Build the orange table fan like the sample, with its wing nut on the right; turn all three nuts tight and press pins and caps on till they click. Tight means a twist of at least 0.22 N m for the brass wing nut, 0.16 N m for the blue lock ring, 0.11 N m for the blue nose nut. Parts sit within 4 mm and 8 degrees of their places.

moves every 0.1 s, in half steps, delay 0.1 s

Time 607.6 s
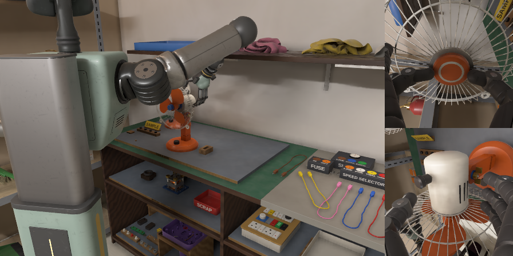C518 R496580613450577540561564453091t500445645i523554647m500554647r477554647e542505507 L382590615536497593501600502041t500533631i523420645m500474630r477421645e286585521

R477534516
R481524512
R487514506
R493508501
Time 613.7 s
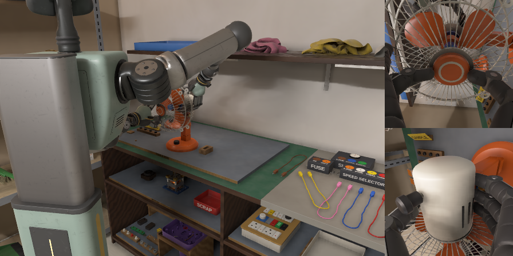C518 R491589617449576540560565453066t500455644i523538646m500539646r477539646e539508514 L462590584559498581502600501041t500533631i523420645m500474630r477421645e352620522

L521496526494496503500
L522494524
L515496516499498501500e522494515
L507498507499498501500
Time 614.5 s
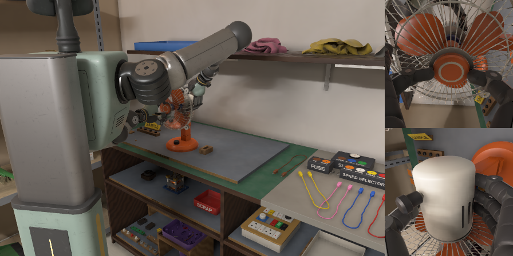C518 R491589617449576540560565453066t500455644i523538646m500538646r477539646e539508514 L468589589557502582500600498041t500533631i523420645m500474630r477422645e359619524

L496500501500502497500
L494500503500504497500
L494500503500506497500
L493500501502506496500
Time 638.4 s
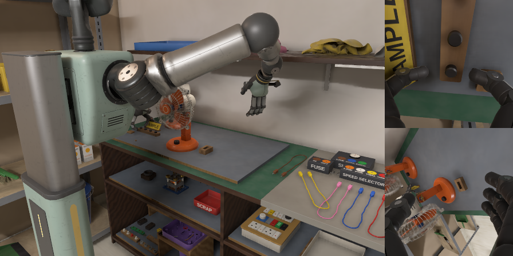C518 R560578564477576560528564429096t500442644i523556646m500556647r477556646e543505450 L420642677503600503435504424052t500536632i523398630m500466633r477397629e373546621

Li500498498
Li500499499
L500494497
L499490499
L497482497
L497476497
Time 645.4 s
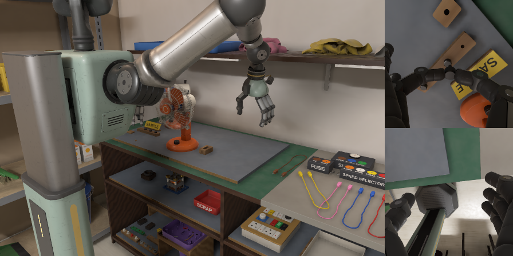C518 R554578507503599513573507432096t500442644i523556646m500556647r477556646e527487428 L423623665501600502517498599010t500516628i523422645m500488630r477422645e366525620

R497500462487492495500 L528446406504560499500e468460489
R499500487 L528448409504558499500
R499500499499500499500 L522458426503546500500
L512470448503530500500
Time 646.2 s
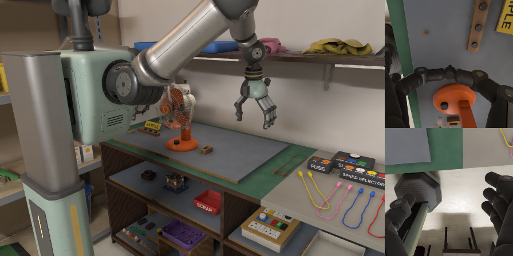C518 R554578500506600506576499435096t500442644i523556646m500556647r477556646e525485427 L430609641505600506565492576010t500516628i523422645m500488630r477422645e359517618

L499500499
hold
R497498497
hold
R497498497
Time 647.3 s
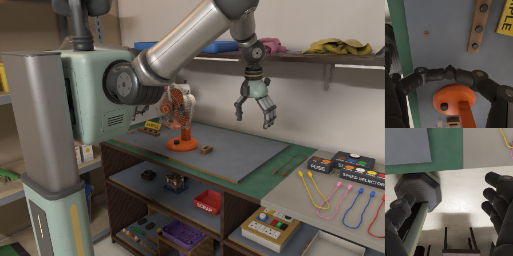C518 R554578501506600506577499436096t500442644i523556646m500556647r477556646e526485428 L429609641505600506564492577010t500516628i523422645m500488630r477422645e358517617

B501498551
R497498500 B501498559
B501498560
B500499554
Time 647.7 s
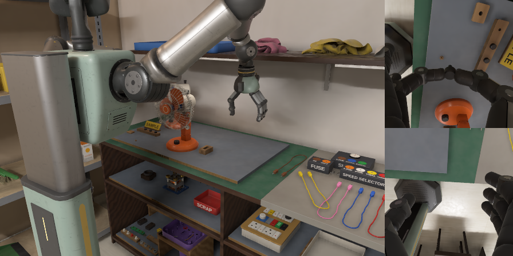C518 R549578527505600507587499451096t500442644i523556646m500556647r477556646e535485450 L401609642504600507549492587010t500516628i523422645m500488630r477422645e336517606

B500499541
B500499523
hold
hold
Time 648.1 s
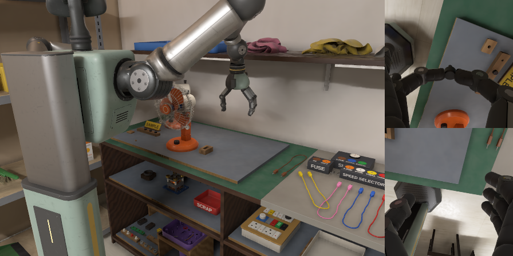C518 R545578538505600507591499458096t500442644i523556646m500556647r477556646e537485460 L388609641504600507542492590010t500516628i523422645m500488630r477422645e326517599

hold
hold
hold
R488496519504502504500t500502500i500498500m500498500r500498500 L516498488507496493500
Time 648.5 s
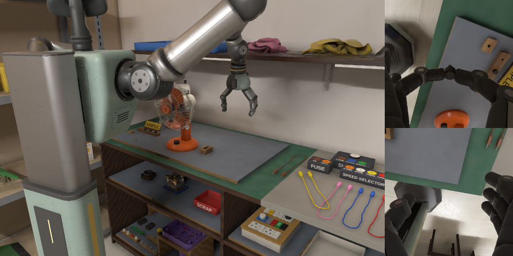C518 R545578537505600507591499458096t500442644i523556646m500556647r477556646e537485460 L389609641503600507542492590010t500516628i523422645m500488630r477422645e326517600

R475496544507502510500 L538496476515492487500
R464498571511504517500 L560494462524490478500
R453496591515506522500 L577492451530486473500
R449496601516506523500 L586492446531484469500
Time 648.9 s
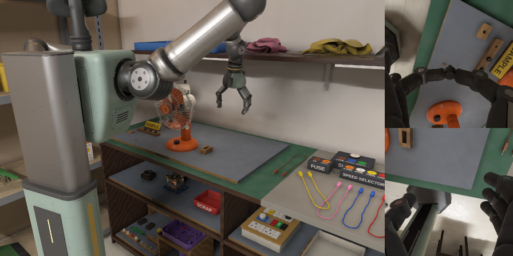C518 R538578552494599515589512455093t500444644i523554646m500554647r477554646e539486468 L401608634516596524533472590010t500516628i523422645m500488630r477422645e322520598

R449494601516506523500 L587492447531486466500e508506506
R449496601516506526500 L589492446531486466500
R446498598517506528500 L586492446530486465500
R443500595517506530500 L587494444529488463500
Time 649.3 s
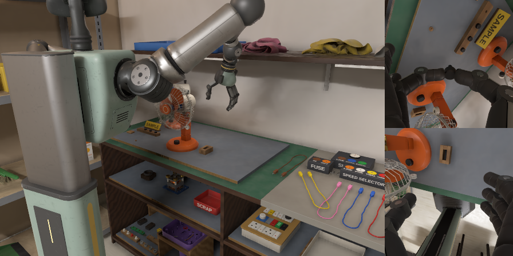C518 R527577575477594526582533454093t500444644i523554646m500554647r477554646e541489480 L421607623534582547513447584010t500516628i523422645m500488630r477422645e328521601

R439502591520506533500 L586494449529490463500
R435506586520508536500e528560539 L579498453527490462500e593530534
R436510581519508539500 L570502458527490462500e595538527
R443508568518506535500 L555504466523494466500e577516519
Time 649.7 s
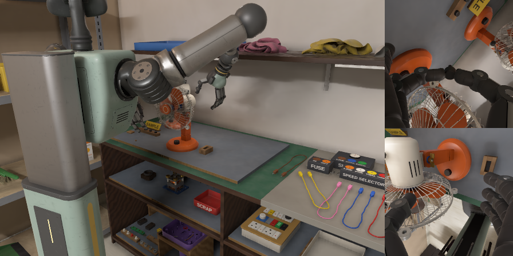C518 R514578592458583537571555456093t500444644i523554646m500554647r477554646e544497487 L436606615547562562492432573010t500516628i523422645m500488630r477422645e342525607

R451506556516506529500 L539506475520496471500e587460507
R453506549514504528500 L525504483518494475500e623428493
R460506542512504525500 L520506490518494473500e665436485
R467506535510504520500e500526530 L524512491520496468500e662484479
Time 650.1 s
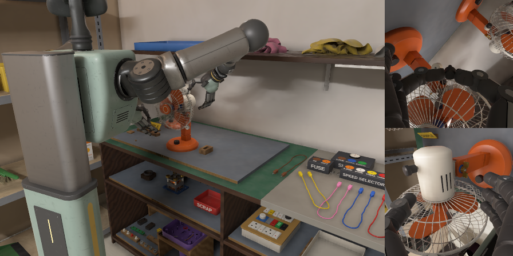C518 R502580606442566547553575461093t500444644i523554646m500554647r477554646e549510495 L445608610556539573471426561010t500516628i523422645m500488630r477422645e372518608

R478504526508502515500e496512525 L529516490523498466500e621546484
R485500513 L527520488523498463500e584588491
L523520490521498464500e557598491
L517516489518500470500e543582493
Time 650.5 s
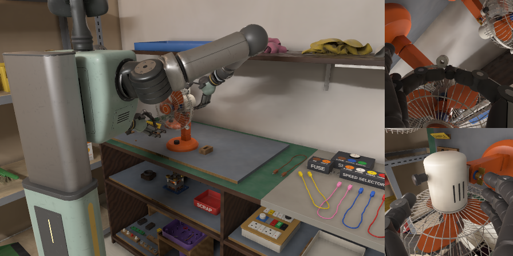C518 R500581610438561549548579463093t500444644i523554646m500554647r477554646e548511498 L451611609561514578453427550010t500516628i523422645m500488630r477422645e390528605

L512508492511500479500e527548491
L504502496505500490500e514518495
hold
hold
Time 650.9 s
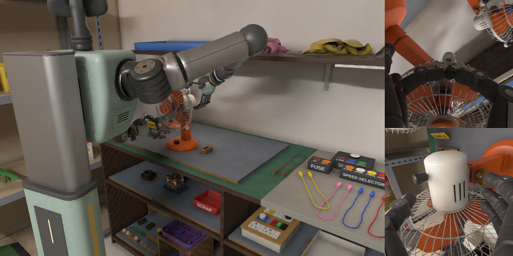C518 R499581610438561550548580463093t500444644i523554646m500554647r477554646e548511498 L453613608562501579444430545010t500516628i523422645m500488630r477422645e396540604

hold
Lt500487493m500524481
hold
R497498500
R496498501 L497498500
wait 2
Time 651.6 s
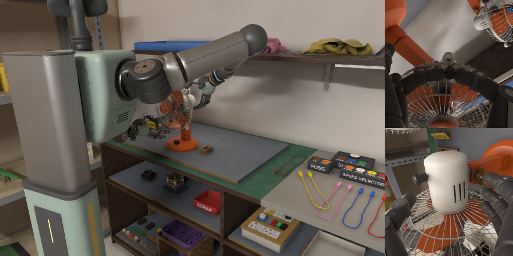C518 R499581610438561549548579463093t500444644i523554646m500554647r477554646e548511498 L453613608562501579444430545010t500516628i523422645m500488630r477422645e396539604

hold
R490504504
R481512509
R471522516503500500500
R466528523
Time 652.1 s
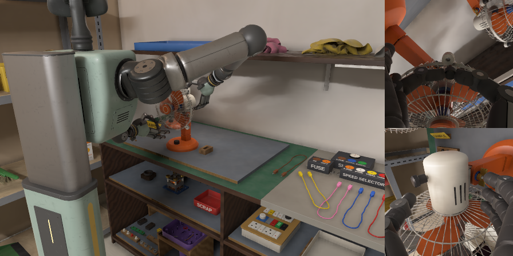C518 R497583612438561550548580463093t500444644i523554646m500554647r477554646e547512501 L453613608562501579444430545010t500516628i523422645m500488630r477422645e395539604

R469526520
R477518516
R484510509501500499500
R490506504
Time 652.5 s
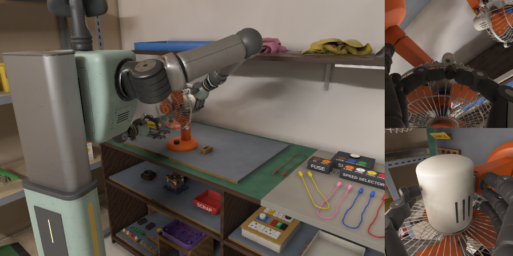C518 R492588616438560550548580464093t500444644i523554646m500554647r477554646e546514507 L453613608562501579444430545010t500516628i523422645m500488630r477422645e395539604

R493502501
hold
hold
Rt500501501i500498500m500498500r500498500
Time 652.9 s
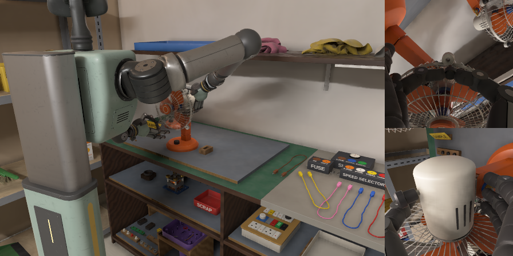C518 R491589617438560550548580464092t500444644i523554646m500554647r477554646e546514508 L453613608562501579444430545010t500516628i523422645m500488630r477422645e395539604

Rt500504501i500494500m500495500r500494500
Rt500508500i500491500m500491500r500491500
Rt500511500i500489500m500489500r500489500
Rt500510500i500488500m500488500r500488500
Rt500508500i500495500m500490500r500495500
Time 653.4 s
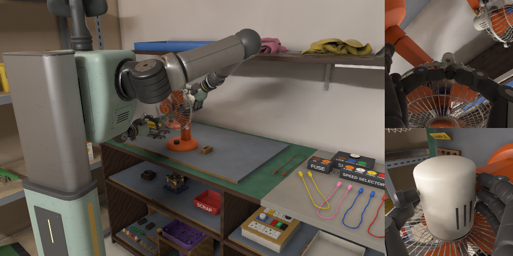C518 R491589617438560550548580464073t500453645i523543646m500543647r477543646e546514507 L453613608562501579444430545010t500516628i523422645m500488630r477422645e395539604

Rt500498500i500495500m500495500r500499500
Rt500503500i500496500r500496500
Rt500522498i500487499m500488499r500486499
Rt500541490i500479496m500479496r500477496
Rt500545486i500476495m500476495r500475495
Rt500547484i500473494m500472494r500471494
Ri500472494
Rt500546485
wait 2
R497500497
R497502497
R497506497
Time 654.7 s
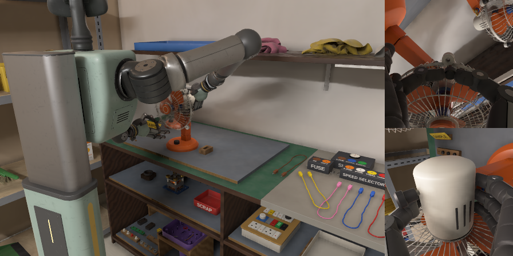C518 R491589617438560550548580464067t500455645i523539646m500540647r477541646e546514507 L453613608562501579444430545010t500516628i523422645m500488630r477422645e395539604

R499510499
R499512499
R497512497 L497500500
hold
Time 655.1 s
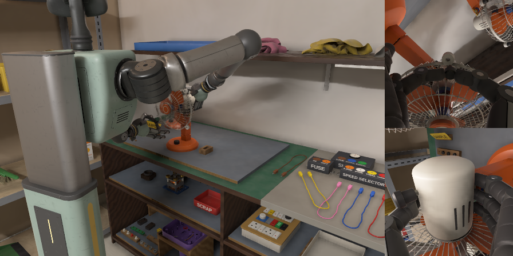C518 R491589616438559551548580465067t500454644i523537646m500538646r477539646e546515508 L453613608562501579444430545010t500516628i523422645m500488630r477422645e396539604

Ri500475494r500474494
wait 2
R496510498499502499500
R496510498499504499500
R497510497497506500500
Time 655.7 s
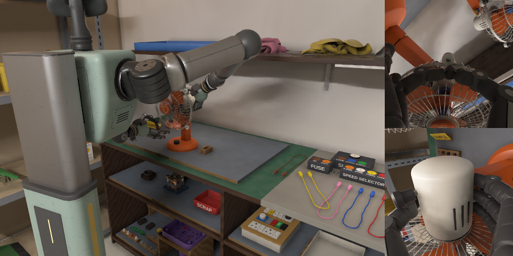C518 R491589617438559551548580465067t500453644i523537646m500538646r477538646e546515507 L453613608562501579444430545010t500516628i523422645m500488630r477422645e396539604

R497510497497506500500
hold
hold
R496510498499500499500
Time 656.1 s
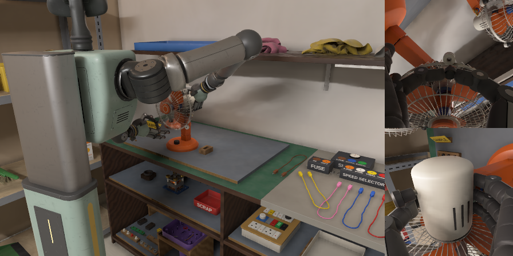C518 R491589617439559553546581463067t500453644i523537646m500538646r477538646e546515507 L453613608562501579444430545010t500516628i523422645m500488630r477422645e396539604

R496510498499498499500
hold
hold
L501502504501500499500
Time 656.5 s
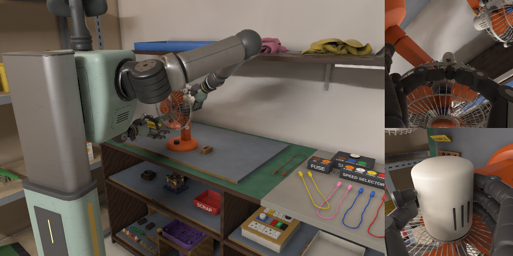C518 R491589617439559552547581464067t500453644i523537646m500537646r477538646e546515507 L453613608562501579444430545010t500516628i523422645m500488630r477422645e396539604

L505504509
L507504510e503506500
L505502512501500499500e500508500
L502500509e501504499
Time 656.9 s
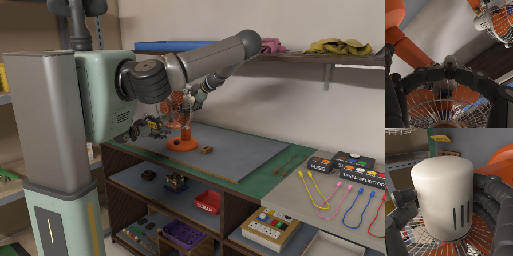C518 R491589617439559552547581464067t500453644i523537646m500537646r477538646e546515507 L455614610562500579444430544010t500516628i523422645m500488630r477422645e396541604

L503498506e506498500
L501500504e504498499
L500500503t500487494m500525480
hold
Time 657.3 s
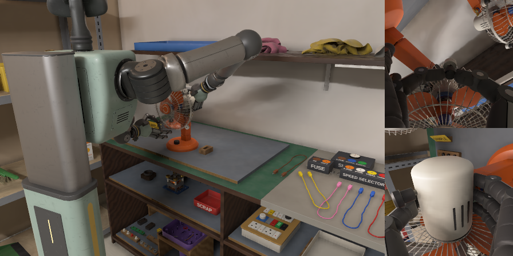C518 R491589617439559552547581464067t500453644i523537646m500537646r477538646e546515507 L455614611562499579444430544010t500516628i523422645m500488630r477422645e397540603

hold
L499498501
L501498504
L504498507
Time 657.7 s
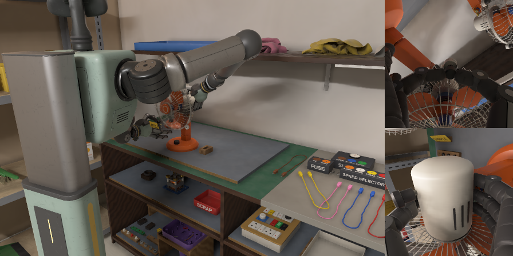C518 R491589616439559552547581464067t500453644i523537646m500537646r477538646e546515507 L456614611562500579444430544010t500517630i523422645m500490629r477422645e397540603

R496510498499498499500 L507498510
R496510498499496499500 L508498512499500501500t500485490m500521484
L509498513
R494510497499496499500 L508498512
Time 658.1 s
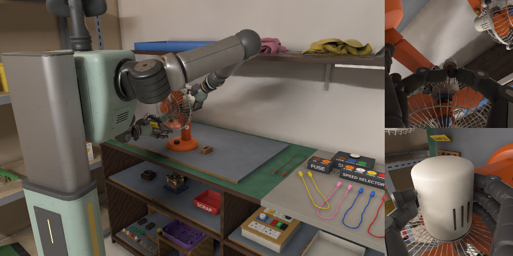C518 R491589617438559552547580464067t500453644i523537646m500537646r477538646e546515507 L456614613562500579444430544009t500518630i523422645m500491628r477422645e397539603

R493510495499494499500 L508498509
L508496509t500484491m500520486
hold
hold
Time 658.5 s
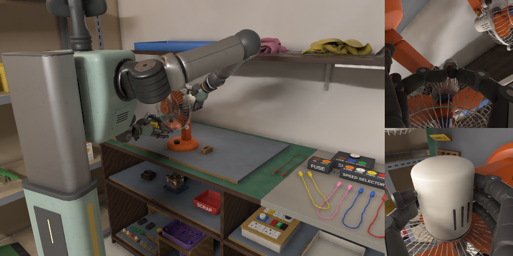C518 R491589617438560551547580464067t500453644i523537646m500537646r477538646e546515508 L457614613562500579444430544010t500518630i523422645m500491627r477422645e397539603

L508498506
hold
L510500505m500520488
hold
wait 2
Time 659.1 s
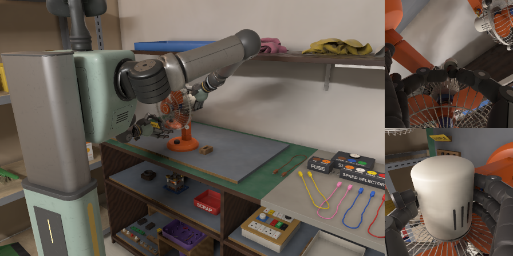C518 R492589617438560551547580463067t500453644i523537646m500537646r477538646e546515508 L457614613562500579444430544010t500518630i523422645m500491628r477422645e398539603

hold
L508500506501496499500
L508500506503494497500
L507500507504494496500t500483490m500519488
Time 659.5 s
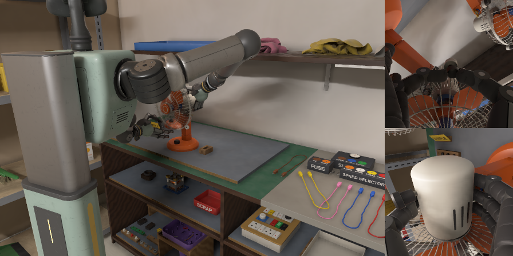C518 R492589617438560551547580463067t500453644i523537646m500537646r477538646e546515508 L457614613560499580442430542010t500518630i523422645m500491628r477422645e397542603

L505500506504494496500
L505500506504494496500
L505500506504496496500
L505498506503498497500
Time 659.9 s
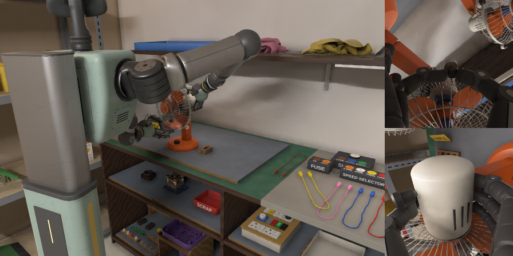C518 R492589617438560551547580463067t500453644i523537646m500537646r477538646e546515508 L457614613556495582439430537010t500518630i523422645m500491628r477422645e396546604

hold
hold
L500498503t500483489m500519489
L497498500
L497498500
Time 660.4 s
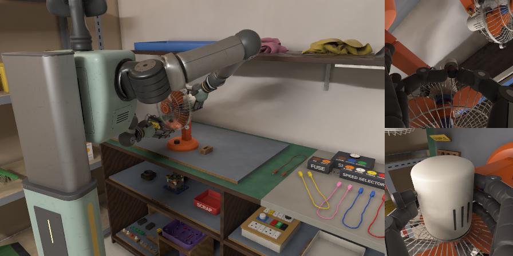C518 R492589617438559551547580464067t500453644i523537646m500537646r477538646e546515508 L457614613556494583438430537009t500518630i523422645m500491628r477422645e396546604

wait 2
Lt500491495m500510495
Lt500501500m500501500
Lm500499500
hold
Lt500502500
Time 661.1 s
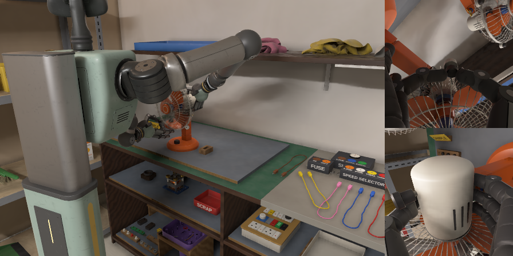C518 R492589617438559551547580464067t500453644i523537646m500537646r477538646e546515508 L457614613556494583439430537011t500518630i523422645m500490629r477422645e395546604

Lm500498500
Lt500506500i500498499m500494500r500498499
Lt500508500i500487493m500488501r500488494
Lt500506499i500482489r500483491
Lt500501499i500481488m500494501r500486492
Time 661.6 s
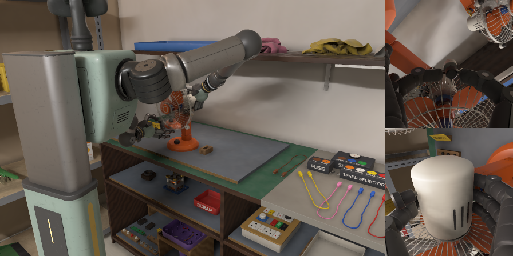C518 R492589617438559551547580464067t500453644i523537646m500537646r477538646e546515508 L457614613556494583438430537026t500525630i523413640m500481629r477413640e395546604

Lt500498499i500487491m500498501r500487491
Li500492493r500491493
Li500496496r500492494
hold
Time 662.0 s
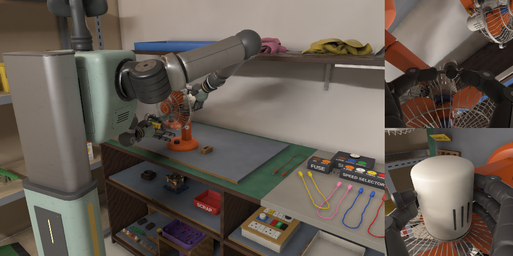C518 R492589617438559551547580464067t500453644i523537646m500537646r477538646e546515508 L457614613556494583438430537027t500523628i523400632m500479630r477400632e395546604

Li500496496r500498498
Li500496496r500498498
hold
L495500494r500497497
L489500485
L481500477499500501500i500496496
